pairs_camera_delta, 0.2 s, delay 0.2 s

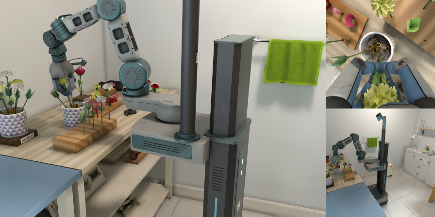R -433 -73 1547, 3 83 56, -56 47 -68, 0, tips 0 -9 155, 9 0 155, 0 6 155, -7 0 154. Base. Camera 1385, 1 -95 -31

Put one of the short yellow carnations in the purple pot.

position x=+4 y=+27 z=+20 rotation rx=-0.2 ry=+0.2 rz=-0.3 thumb thumb_x=+0 thumb_y=+25 thumb_z=-18 index index_x=-36 index_y=+0 index_z=-30 middle middle_x=+0 middle_y=-35 middle_z=-31 ring ring_x=+35 ring_y=+0 ring_z=-30 | base forward=+0 left=+0 turn_left=+0.0
